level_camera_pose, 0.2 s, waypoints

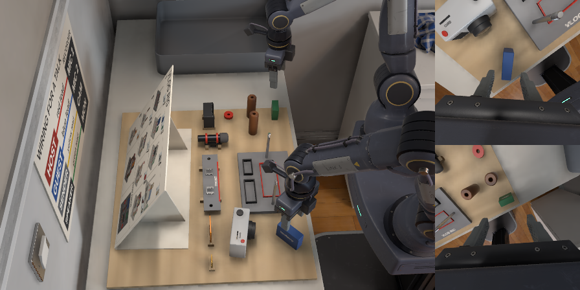R 179 1077 1175, 7 100 2, 36 -4 93, 70. L 190 1146 725, 0 100 0, 69 0 72, 47. Base. Camera 1263, 0 77 64, 100 0 0
R545769544507600502536496593070 L547787431500600500569500572047 B500500500

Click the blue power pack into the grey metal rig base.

R546778544502600501509499600070
